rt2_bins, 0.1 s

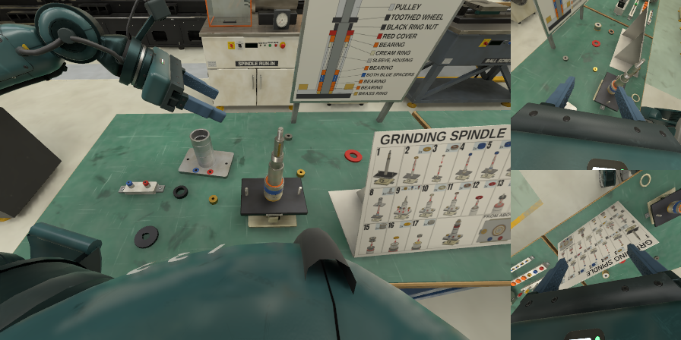R 386 -306 391, 0 0 -100, 0 100 0, 110. L 420 189 290, 41 -67 -62, -85 -52 0, 75. Base. Head 15 50. Camera 104 20 503, 62 17 -77, 26 -97 0

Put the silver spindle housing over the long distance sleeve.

0 128 128 128 128 128 128 0 135 145 128 132 130 126 82 128 128 128 128 128
